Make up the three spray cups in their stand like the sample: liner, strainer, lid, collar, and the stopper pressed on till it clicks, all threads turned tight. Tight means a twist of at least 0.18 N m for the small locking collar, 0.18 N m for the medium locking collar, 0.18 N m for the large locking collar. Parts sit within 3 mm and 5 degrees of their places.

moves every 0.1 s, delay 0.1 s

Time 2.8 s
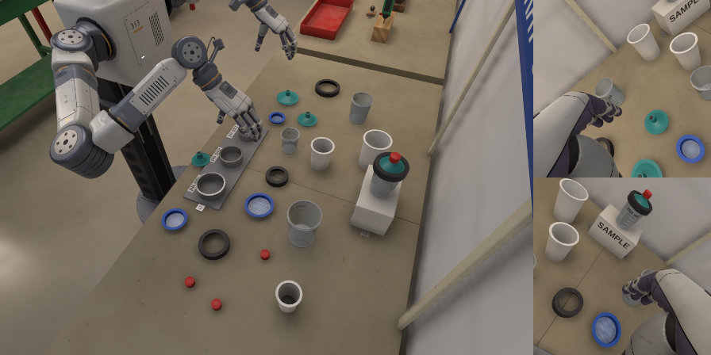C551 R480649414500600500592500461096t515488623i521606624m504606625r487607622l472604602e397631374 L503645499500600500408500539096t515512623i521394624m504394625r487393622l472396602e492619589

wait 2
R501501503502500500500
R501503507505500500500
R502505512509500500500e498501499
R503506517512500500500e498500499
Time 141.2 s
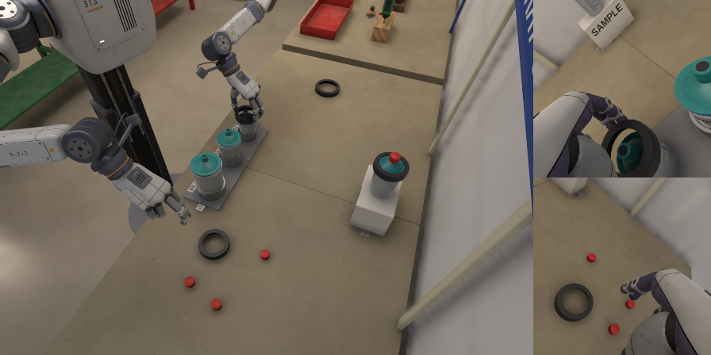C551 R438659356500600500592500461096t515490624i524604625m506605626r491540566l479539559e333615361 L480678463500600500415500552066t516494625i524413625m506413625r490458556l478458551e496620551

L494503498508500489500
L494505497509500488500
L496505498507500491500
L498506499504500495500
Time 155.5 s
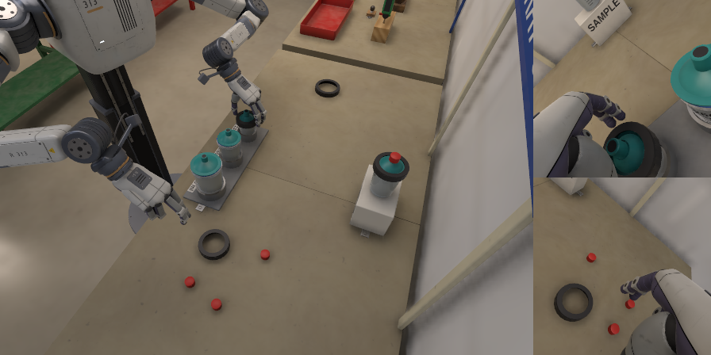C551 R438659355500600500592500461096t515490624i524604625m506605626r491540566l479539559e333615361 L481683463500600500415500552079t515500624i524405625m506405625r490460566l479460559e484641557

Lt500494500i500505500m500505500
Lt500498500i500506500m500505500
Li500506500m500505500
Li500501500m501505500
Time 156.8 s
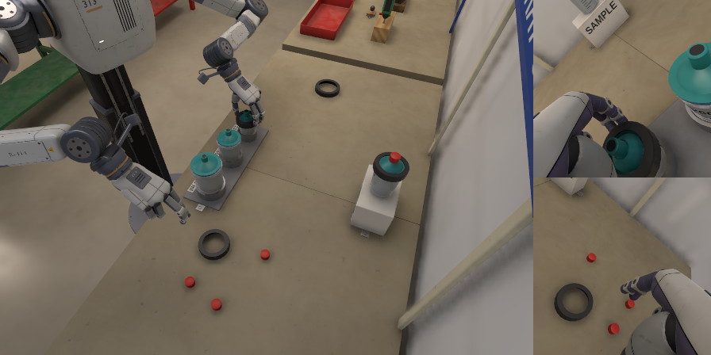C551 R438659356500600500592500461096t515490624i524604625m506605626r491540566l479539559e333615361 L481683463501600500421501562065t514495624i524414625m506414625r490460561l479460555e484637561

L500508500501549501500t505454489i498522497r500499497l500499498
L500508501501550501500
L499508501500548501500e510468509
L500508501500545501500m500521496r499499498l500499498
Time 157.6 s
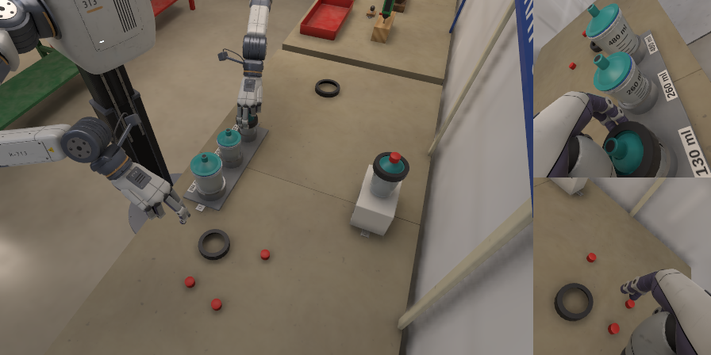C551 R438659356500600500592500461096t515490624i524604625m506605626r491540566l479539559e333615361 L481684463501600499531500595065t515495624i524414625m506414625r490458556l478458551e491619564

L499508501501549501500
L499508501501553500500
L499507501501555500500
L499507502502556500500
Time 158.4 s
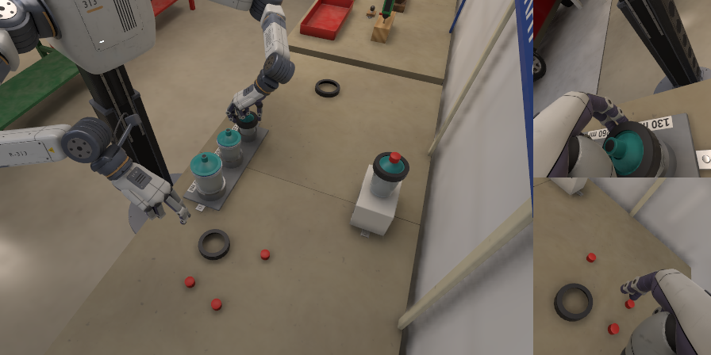C551 R438659355500600500592500461096t515490624i524604625m506605626r491540566l479539559e333615361 L480684463500600499599500485065t515495624i524415625m506414625r490457555l478458551e498623534

hold
hold
L500507502501501499500
hold
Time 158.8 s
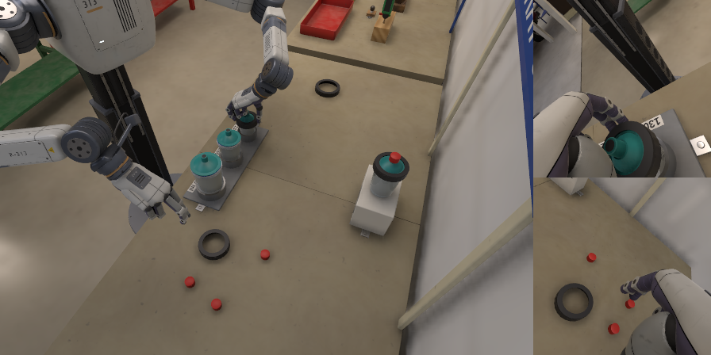C551 R438659356500600500592500461096t515490624i524604625m506605626r491540566l479539559e333615361 L480684463499600499597500476065t515495624i524414625m506414625r490457555l478458551e498623532

hold
L500503502t503469496i498515499m499514498
L499500502t500493500i500503500m500503500
L500499501500499500500t500501500i500499500m500499500
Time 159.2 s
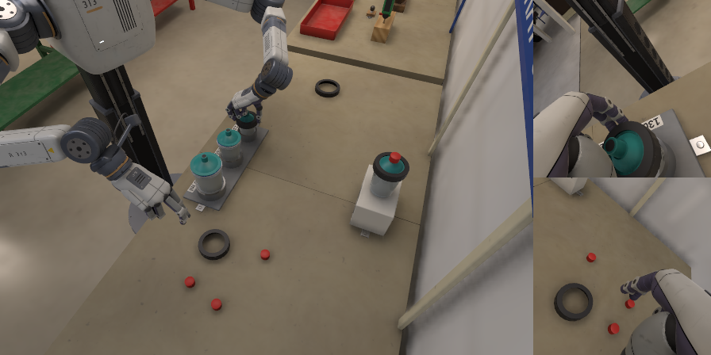C551 R438659355500600500592500461096t515490624i524604625m506605626r491540566l479539559e333615361 L480684463500600500597500475067t515496624i524414625m506414625r490457555l478458551e498623532

L500500500500496500500t500503500i500497500m501497500
L500500500500487500500t500507499i500494500m500494500r500501501l500500501
L499500500500476500500t500516499i500482500m500481500r500502504l500502504
L500500500500462500500t500511499i500488500m500486500l500501503
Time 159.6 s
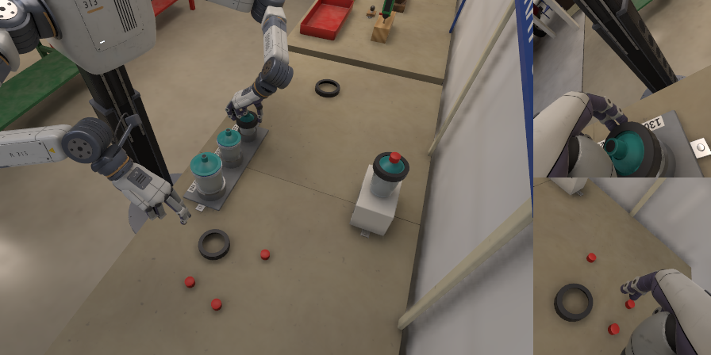C551 R438659355500600500592500461096t515490624i524604625m506605626r491540566l479539559e333615361 L480683463500600500599500487078t515501624i524408625m506408625r490457556l478458551e498623536

L500500500500453500500t500504501m500494500r500502506l501502505e495496542
L501500500500447500500r500500504l501500503
L501500500500445500500t500497501r500500502l500500503
L500500499499446500500r500500502l500500502
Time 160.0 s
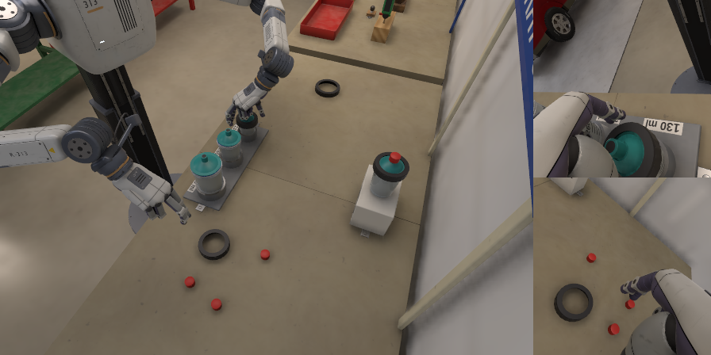C551 R439659356500600500592500461096t515490624i524604625m506605626r491540566l479539559e333615361 L480684463500600501587500549094t515509624i524402627m506398625r490459562l479460557e495621553

L500500499499448500500r500500502e491487536
L500500499499451500500r500500502
L500499499499454500500r500500502l501500501e490498523
L499500500499456500500e485515520
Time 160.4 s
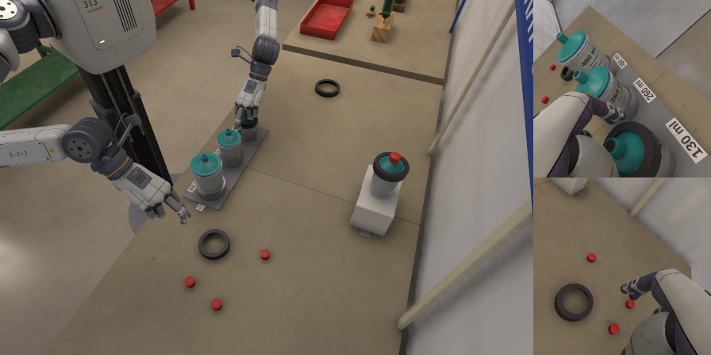C551 R438659356500600500592500461096t515490624i524604625m506605626r491540566l479539559e333615361 L481684463500600501535499594092t515508624i524403627m506398625r490459564l478460558e491618565

L500500500500456500500e482529514
L501500500500454500500e481536507
L502500500500450499500
L502500500500447499500
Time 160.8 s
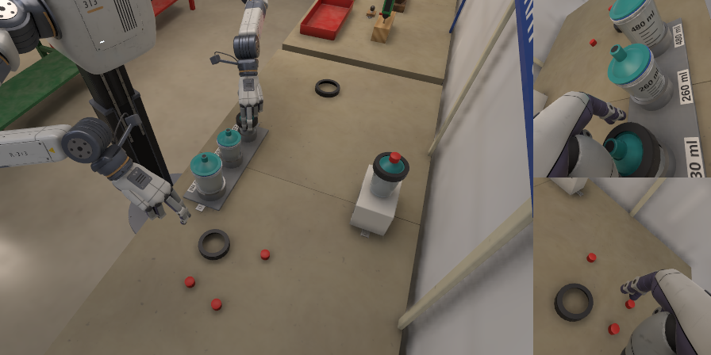C551 R438659356500600500592500461096t515490624i524604625m506605626r491540566l479539559e333615361 L480683463499600500475500597092t515508624i524403627m506398625r490459566l479460559e484630568

L502500499500445499500
L501500500500448500500
L500500500500465500500
hold
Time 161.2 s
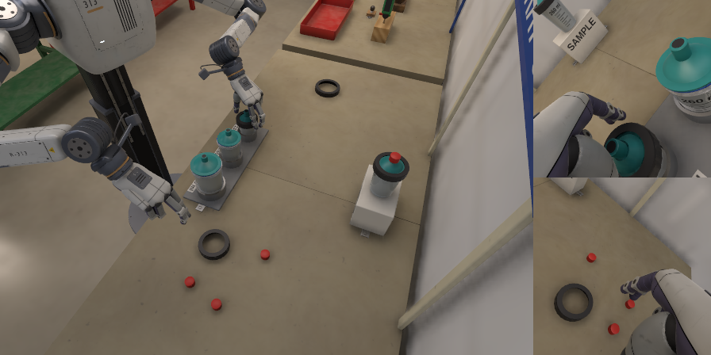C551 R438659355500600500592500461096t515490624i524604625m506605626r491540566l479539559e333615361 L481683463499600499418500558092t515508624i524403627m506398625r490459566l479460559e480645559

hold
hold
L500501500501500500500
hold
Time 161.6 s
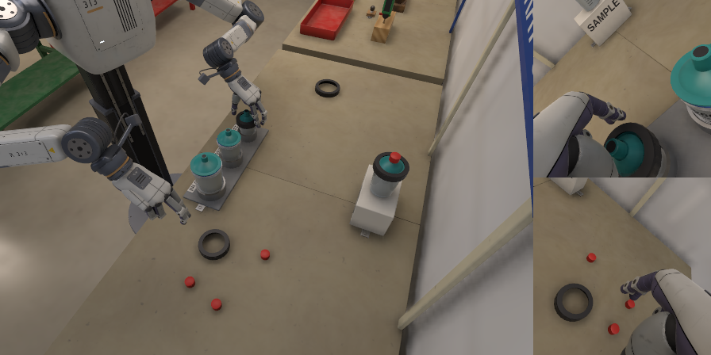C551 R438659356500600500592500461096t515490624i524604625m506605626r491540566l479539559e333615361 L481683463500600499415500552092t515508624i524403627m506398625r490459566l479460559e479646557

L500500500
Lt500495500i500498499m500505500
Li500498499
Lt500495500m500505500
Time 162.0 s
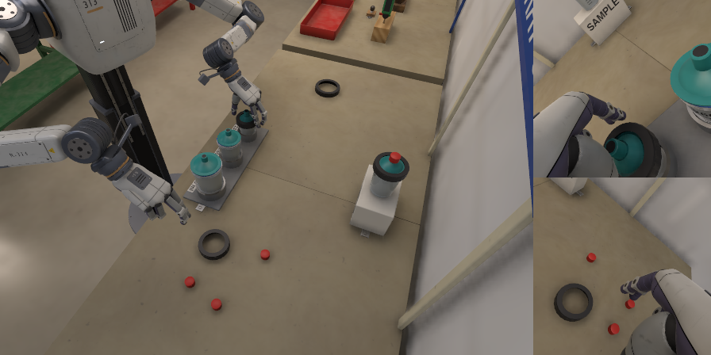C551 R438659355500600500592500461096t515490624i524604625m506605626r491540566l479539559e333615361 L481683463500600500415500552087t515505625i524404627m506401625r490459566l479460559e479646557

Lt500495500m500505500
Lt500495500i500496498m500505500
Lt500495500i500492498m500505500
Lt500495500i500491498m500505500
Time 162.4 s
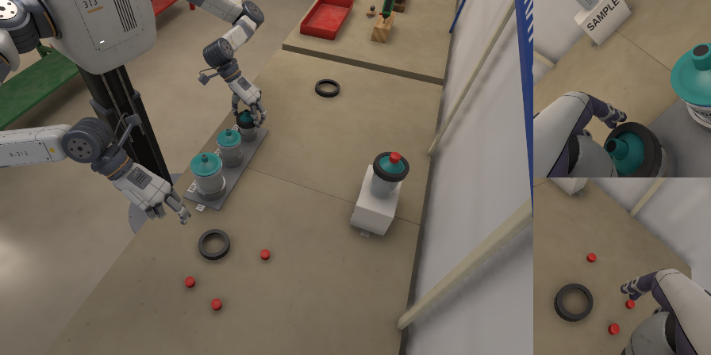C551 R438659355500600500592500461096t515490624i524604625m506605626r491540566l479539559e333615361 L481683463500600500415500552077t515498624i523405627m506407625r490459566l479460559e479646557

Lt500495500m500505500
Lt500501500m500505500
Lt500499500m500501500
Lt501478499i500509502m500510499r500500499l500500499
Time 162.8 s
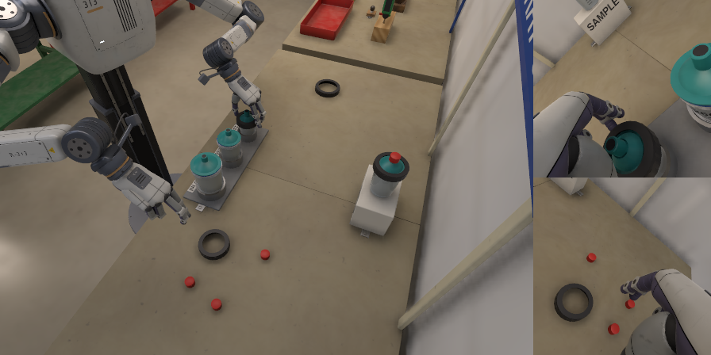C551 R438659355500600500592500461096t515490624i524604625m506605626r491540566l479539559e333615361 L481683463500600500415500552077t515497624i523398626m506412625r490459566l479460559e479646557

Lt503455491i499520503m500519496r500500497l500500497
Lt504443482i499527502m499528492
Lt504446483m499530492r500500497
L501503499t504445481i499521500m500532491r500500497l501499498
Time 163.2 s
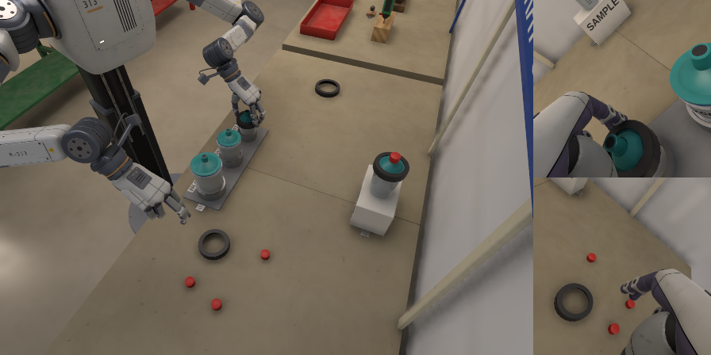C551 R438659356500600500592500461096t515490624i524604625m506605626r491540566l479539559e333615361 L481683463500600500415500553066t516492625i523410628m505411625r490459563l479460556e479646557

L501506500i498520500l501499498
L501508500500507500500t504444480i498519499r500500497l500499498
L501509500501521500500
L501511499501537500500r500499497l500500498
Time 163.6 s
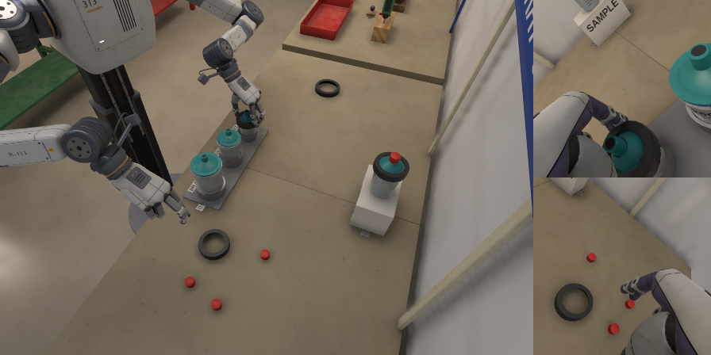C551 R438658356500600500592500461096t515490624i524604625m506605626r491540566l479539559e333615361 L481684463500600500418500558065t516492624i523412628m506412625r490459559l479459554e480644560

L501513499501550500500
L501515499500554501500i499519500m500529493l500499498e514458522
L501517499501550502500r499499498e514465511
L501519499501546502500e512475501
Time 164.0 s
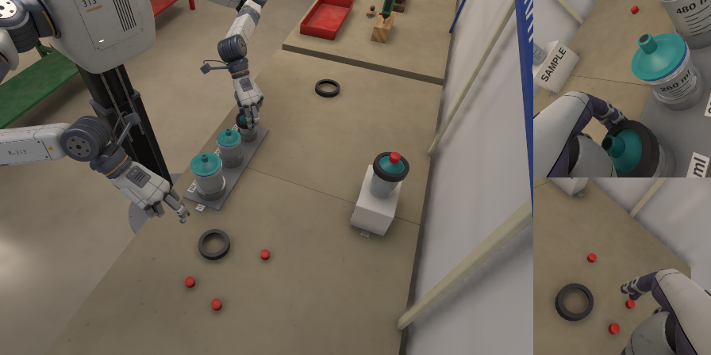C551 R438658356500600500592500461096t515490624i524604625m506605626r491540566l479539559e333615361 L480684463501600500470501595065t515493624i523412628m506413624r490458557l478459552e485628568

L500520499501540502500
L500520500501534502500
L500520500501531501500
L500518500502530501500
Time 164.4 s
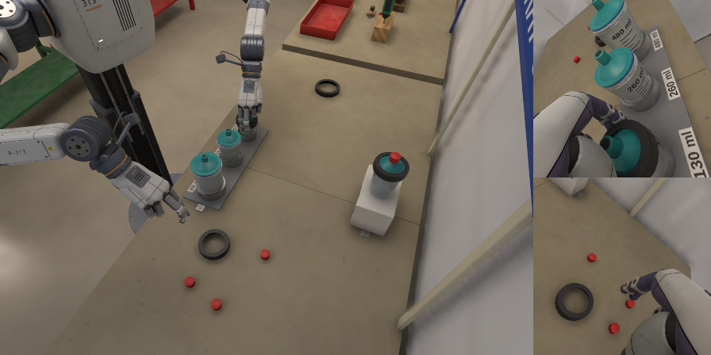C551 R438658356500600500592500461096t515490624i524604625m506605626r491540566l479539559e333615361 L481685463501600499521501598065t517493624i523413628m505414624r490458556l478458551e489623566

L499518500502530501500
L499517500502530501500
L498517501502531501500
L498516501502531501500
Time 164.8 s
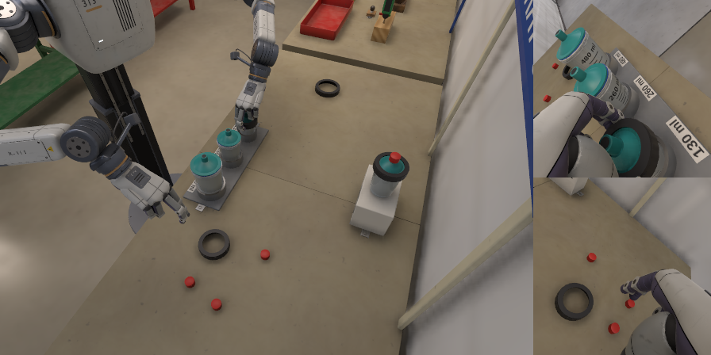C551 R438658356500600500592500461096t515490624i524604625m506605626r491540566l479539559e333615361 L481686463501600499557500582065t521493624i523412628m505414623r490458556l478458551e491624560

L499516501502531501500
L499515501502530501500
L499515501502521501500
hold
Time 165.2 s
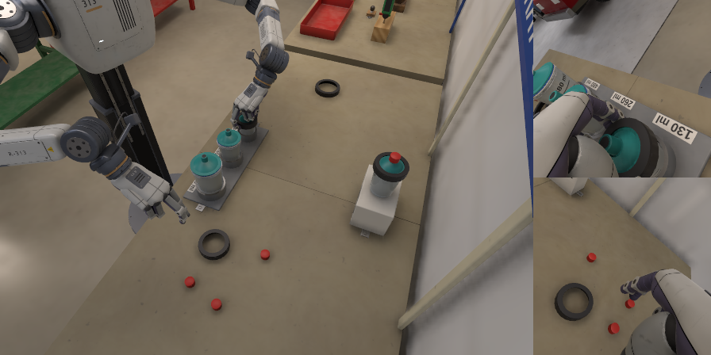C551 R438658356500600500592500461096t515490624i524604625m506605626r491540566l479539559e333615361 L480686463500600499584500555065t521493624i523412628m505414623r490458556l478458551e493627552

L499515502501504500500
Lt500443481r500499500
hold
L499516502502505501500
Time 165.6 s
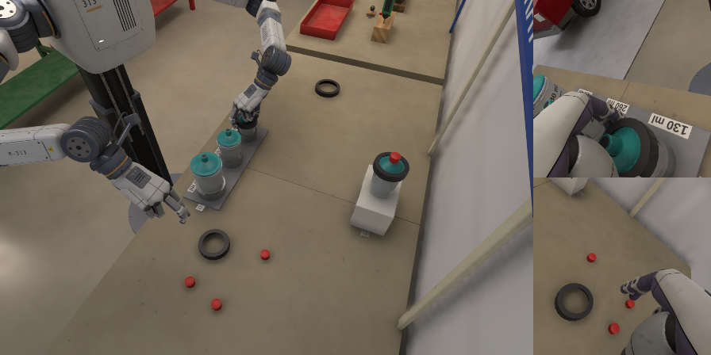C551 R438658356500600500592500461096t515490624i524604625m506605626r491540566l479539559e333615361 L481686463501600498586500551065t522493624i523412628m505414623r490457556l478458551e493627552

L499518502502515500500
L498519502502525500500
L498518503502530500500
L499517503502531500500e503505472
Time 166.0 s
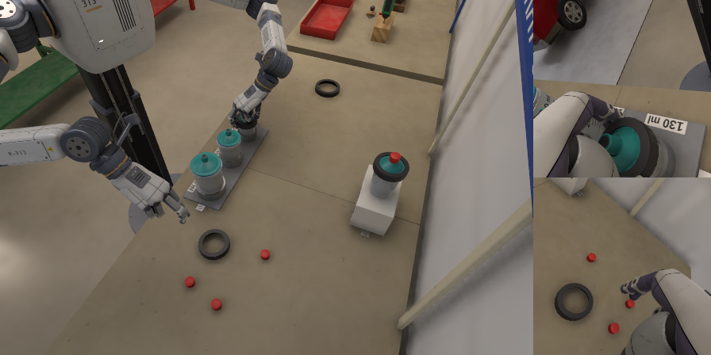C551 R438658356500600500592500461096t515490624i524604625m506605626r491540566l479539559e333615361 L480686463500600499595500531064t523493624i523412628m504414623r490457556l478458551e494628545

L499517503502531500500e503504472
L500516503501527500500e502504476
L500516503501516500500
hold
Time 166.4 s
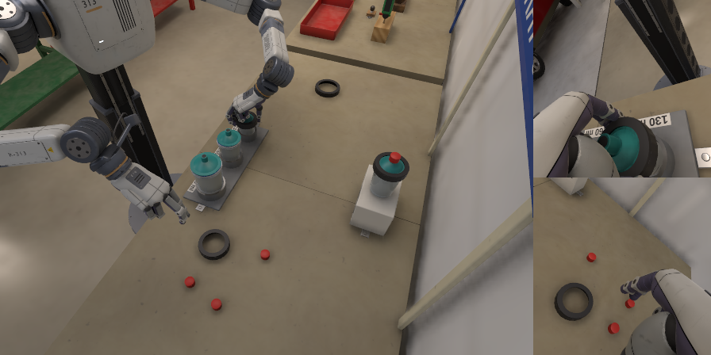C551 R438659356500600500592500461096t515490624i524604625m506605626r491540566l479539559e333615361 L480687463500600499600500495064t524493624i523412628m504414623r490457556l478458551e496628537

hold
R497500495 L500507501t498451487i499516500m501523496
R491501489 L500500500500500500500t498478498i500507500m501510499
R482501478 L500498500t500501500i500499500m500500501
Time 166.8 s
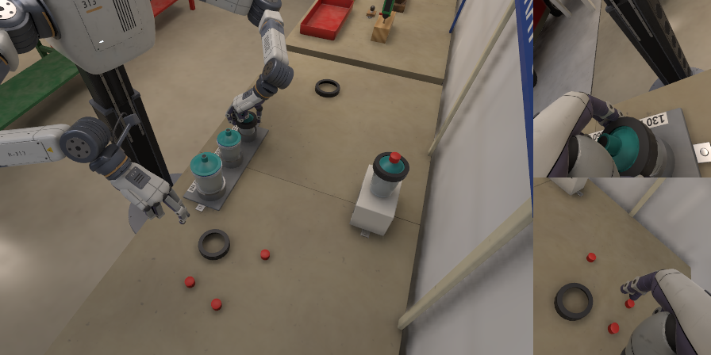C551 R436659354500600500592500461096t515490624i524604625m506605626r491540566l479539559e331614361 L480686463500600499600500494065t524493624i523412628m504414624r490457556l478458551e496628537

R475500471 L500498500t500503499i500498500m500498500
R469499465 Lt501504499i500496500m500496500
R469500465 L499498499t497518498i500491498m501486500r500502503l501502502
R477501473 L500495499501500500500t494521498i500489498m501482501r500503504l500501503
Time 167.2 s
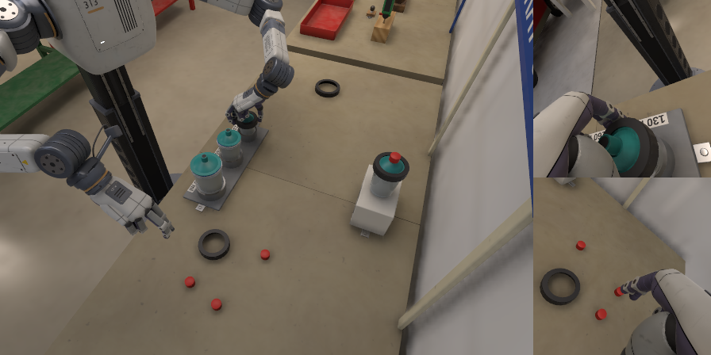C551 R427658343500600500592500461096t515490624i524604625m506605626r491540566l479539559e322611362 L480686463500600499600499494074t524497623i523408628m504410624r490457556l478458551e496628537

R486502482 L501489500t493512500i500490498m502488501r500502506l500502506
R494501492 L501475500501500501500t495501500i501493498
L503462501501499501500t497496501l500500503
R500500500 L511457503501495500500r500500502l501500502
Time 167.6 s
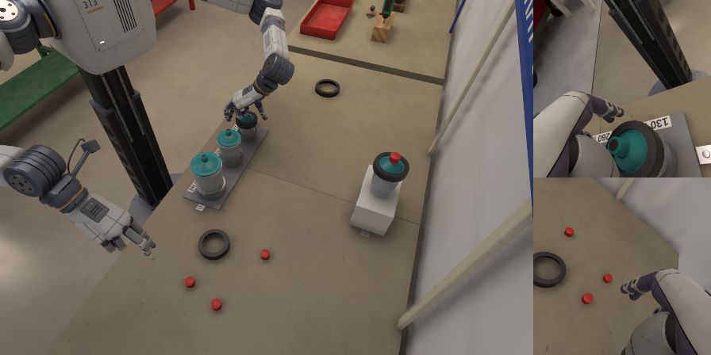C551 R422659336500600500592500461096t515490624i524604625m506605626r491540566l479539559e319610363 L480679463500600500600500494096t517513623i524397625m506395625r490460562l478461557e497625537

L522462506500490500500t499498501r500500502
L537478510500484500500i500498499r500500502e503483518
L548494514500479500500r500500502l500500501
L554506518500475500500
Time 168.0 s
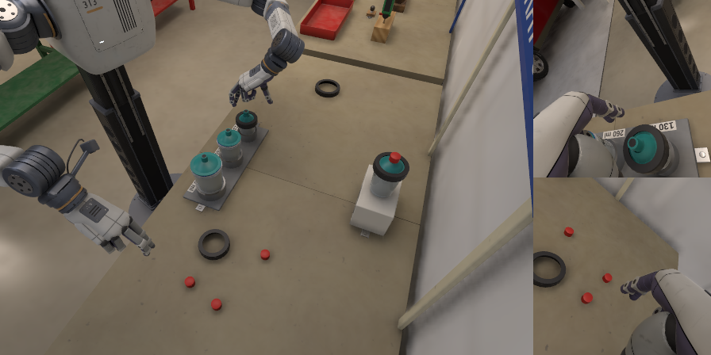C551 R422659336500600500592500461096t515490624i524604625m506605626r491540566l479539559e319610363 L491666465500600500600500510096t515510624i524399626m506395625r490460565l479461559e498618543

L555512521500473500500
L554514524500473500500i500496499
L553515527500473499500
L550516530500472499500
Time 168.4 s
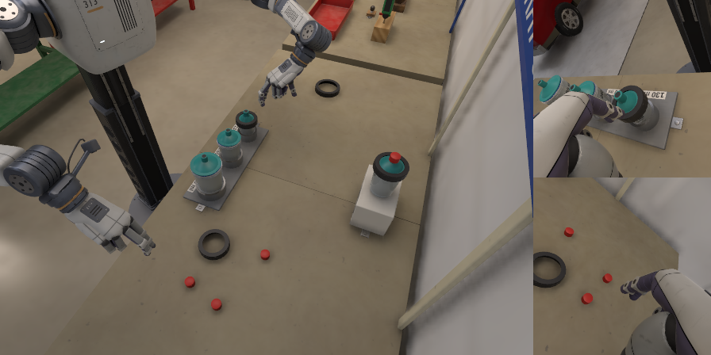C551 R422659336500600500592500461096t515490624i524604625m506605626r491540566l479539559e319610363 L515671476499600500587500549096t515510624i524397625m506395625r490460566l478461560e496618552

L549516533500472499500e494495523
L546515536500472500500e494493522
L545515539500472500500
L542515542500472499500
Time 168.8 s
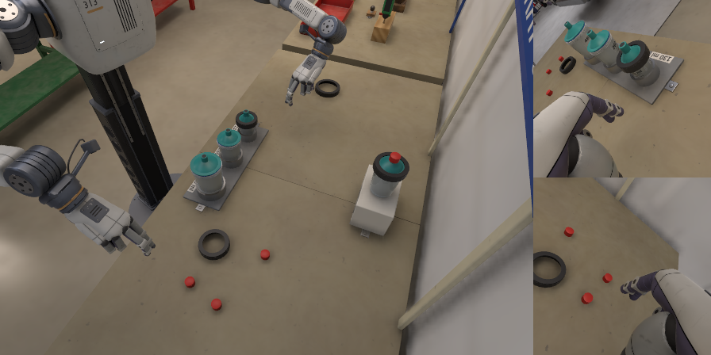C551 R422659336500600500592500461096t515490624i524604625m506605626r491540566l479539559e319610363 L531677488499600500566500575096t515511624i524396625m506395625r490460566l478461560e494616561

L540516544500472499500
L536515547500472499500
L533515548500472500500
L531514551500473500500
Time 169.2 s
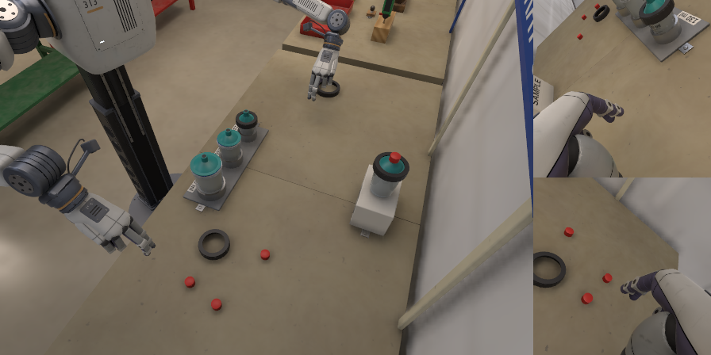C551 R422659336500600500592500461096t515490624i524604625m506605626r491540566l479539559e319610363 L546683506500600500532500595096t515511624i524396625m506395625r490460566l478461560e490615569

L528515551500474499500
L523515547501477499500
L519514541501480499500
L513512530500486500500
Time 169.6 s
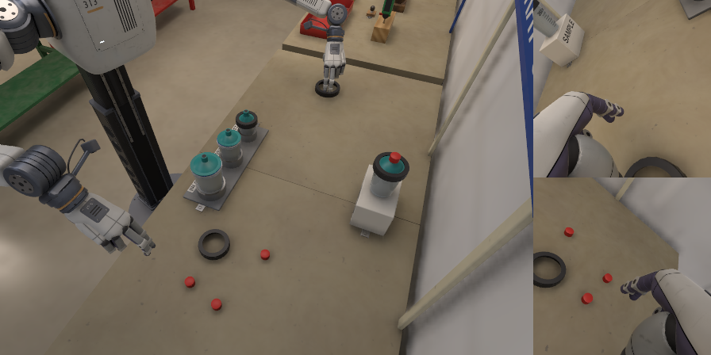C551 R422659336500600500592500461096t515490624i524604625m506605626r491540566l479539559e319610363 L557689526500600500498500600096t515511624i524396625m506395625r490460566l478461560e487615574

L507509518500492500500
L503506506
Le501497499
L500500500
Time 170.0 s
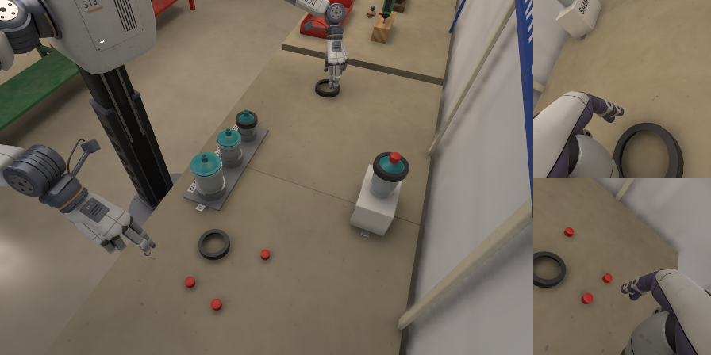C551 R422659336500600500592500461096t515490624i524604625m506605626r491540566l479539559e319610363 L559692532500600500488500599096t515511624i524396625m506395625r490460566l478461560e486616574

hold
hold
Lt500501500i500498500
Lt500507497i500491496m500496498r500500504l501501501
Lt500515492i499482490m499487493r498491529l501500516
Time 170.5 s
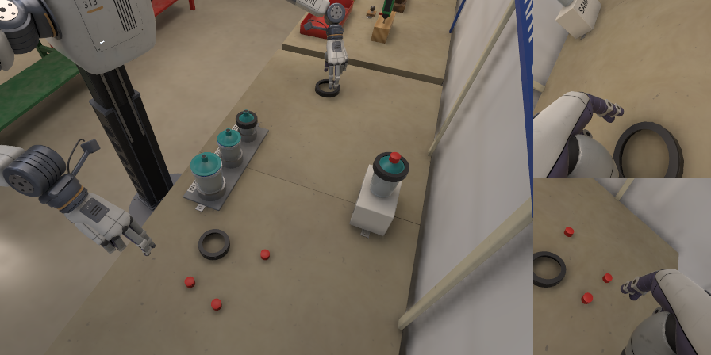C551 R422659336500600500592500461096t515490624i524604625m506605626r491540566l479539559e319610363 L559692532500600500488500599096t515511623i524395625m506395625r490460566l478461560e486615575

Lt499521487i498479486m498479487r495455548l497480540
Lt501518486i498481485m498480486r495419534l492437538
Li499489489m499487490r498422508l489417506
Lt500505495r503459493l493438483
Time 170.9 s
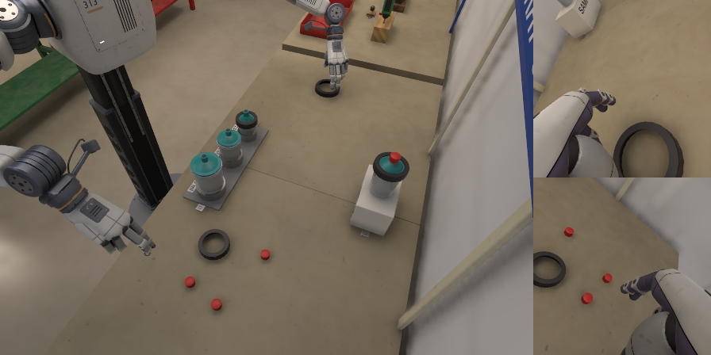C551 R422659336500600500592500461096t515490624i524604625m506605626r491540566l479539559e319610363 L559692532500600500488500599096t515534610i521373610m504373611r484399616l473420606e487615575

Li500498498r503483491l499474481
Ll501492492
L500503500t500493507i500513510m500513510r501509508l503507507
L500509500t500488509r500510509
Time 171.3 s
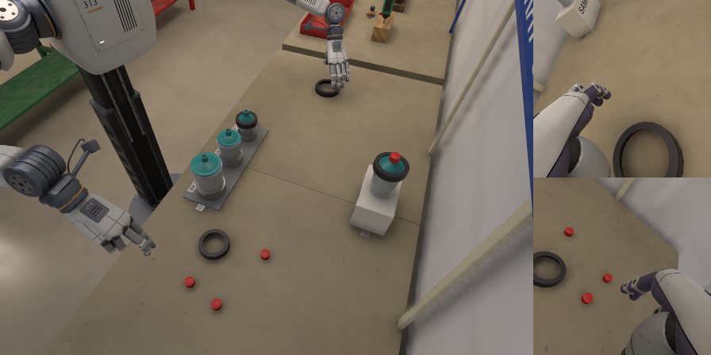C551 R422659336500600500592500461096t515490624i524604625m506605626r491540566l479539559e319610363 L559692532500600500488500599096t515536607i521370607m504370609r488371605l469376584e487615575

L500514501t500489508i500513509m500513509r500511509l502512511
L500516501t500491506i500505504m500505504l500505504
L500516501i500504503m500505503r500505503l499502502
L499516500t500496502i500504503m500504503r500505503
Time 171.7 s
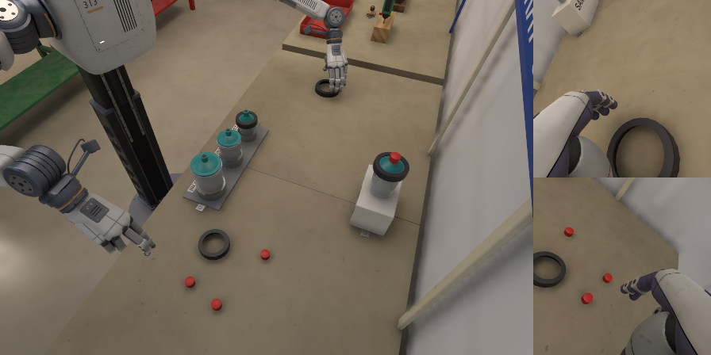C551 R422659336500600500592500461096t515490624i524604625m506605626r491540566l479539559e319610363 L559697533500600500488500599096t515523617i521384618m504384620r488383616l473392599e487619572

L500513500t500496501i500504502
L500511500t500497501i500505502m500503501
L500508500t500485504i499512504m500507501
L500505500t500501500i500499500m499500500
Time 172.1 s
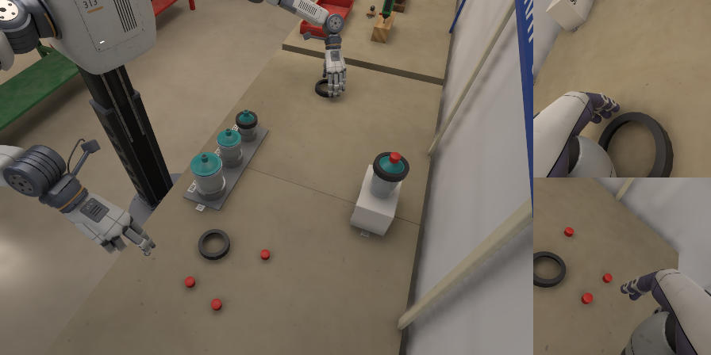C551 R422659336500600500592500461096t515490624i524604625m506605626r491540566l479539559e319610363 L559702533500600500488500599096t515518620i521390621m504389622r488388619l471390599e487621570

L500503500t500494502i500502501m500501501
Lt500506499i500494498m500496500
Lt500504499
Lm500498499
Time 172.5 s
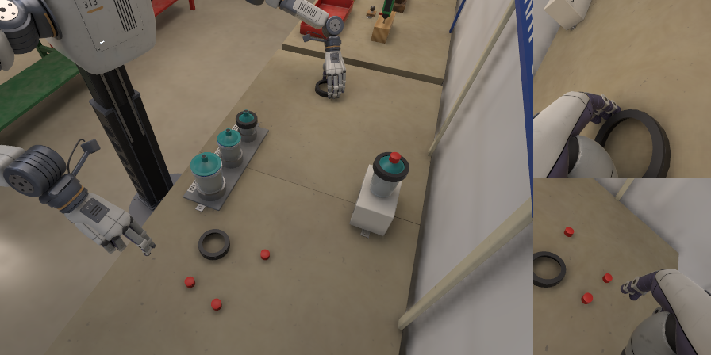C551 R422659336500600500592500461096t515490624i524604625m506605626r491540566l479539559e319610363 L559703533500600500488500599096t515514621i521391622m504389623r488388619l471390599e487622570

hold
Lt500497502i500506503m500506503r500505503l501508505
L501500500t500495503i500506503m500505503
Lt500494503i500506503m500505502r500505502
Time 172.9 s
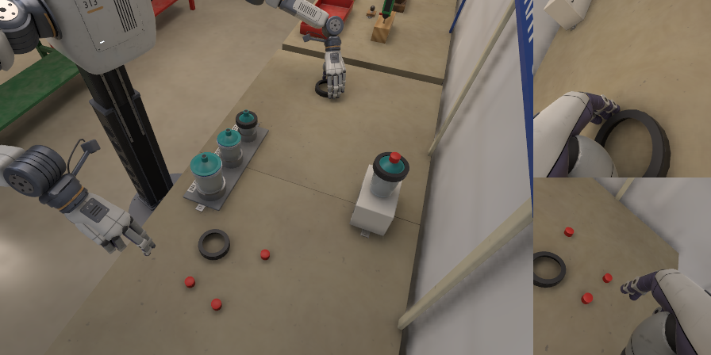C551 R422659336500600500592500461096t515490624i524604625m506605626r491540566l479539559e319610363 L559703533500600500488500599096t515515622i521393624m504392625r488391621l472396603e487622569

Lt500493502i500504501m500506500r500506501
Li500504501m500505500
Lt500498500i500498499m500506500r500505500
Lm500506500r500504500l499497498
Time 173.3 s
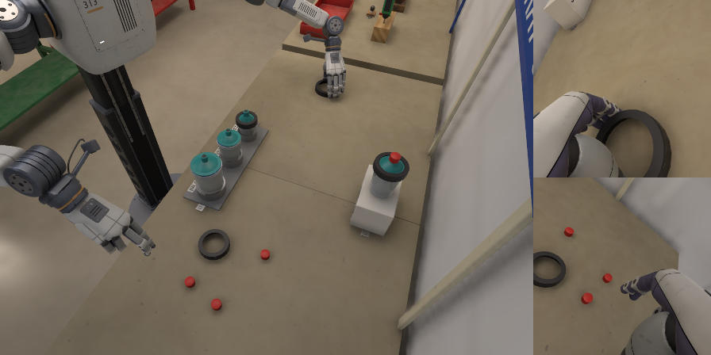C551 R422659336500600500592500461096t515490624i524604625m506605626r491540566l479539559e319610363 L559703533500600500488500599096t515512623i521395624m504398625r488398622l472398604e487622569

Lt500496502i500497499m500501500
Lt500483505i500504502m500503501l500497498
Lt501471505i500511503m500507501l500498499
L500499500t501465504i500517504m500513501
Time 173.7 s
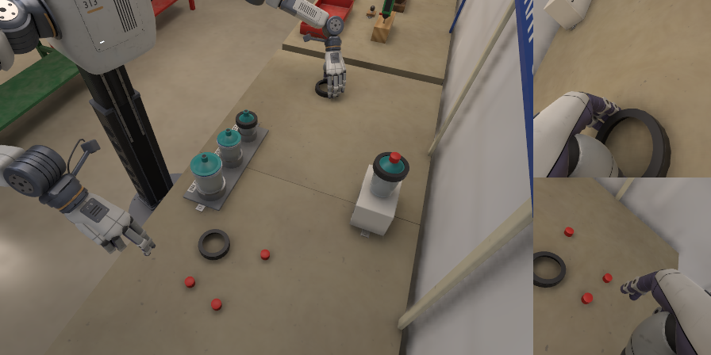C551 R422659336500600500592500461096t515490624i524604625m506605626r491540566l479539559e319610363 L559703533500600500488500599095t515505625i521394624m504396625r488400622l472394601e487622569

L500495499t501469503m500515501
L499488496t500470502l500501501
L499480487500498500500
L498476477500497500500
